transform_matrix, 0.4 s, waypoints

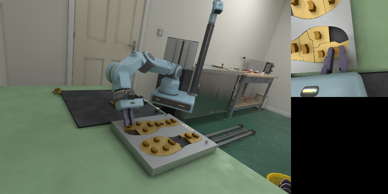R 835 -19 46, 33 47 -82, 82 -58 0, 14. Camera 1356 172 336, -92 -25 -31, -31 94 17
matrix: 0.474 0.815 0.333 0.835 0.667 -0.579 0.470 -0.019 0.576 -0.001 -0.818 0.046; gripper: 0.014

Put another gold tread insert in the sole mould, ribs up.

matrix: 0.471 0.817 0.331 0.835 0.668 -0.576 0.471 -0.019 0.576 -0.001 -0.818 0.045; gripper: 0.029
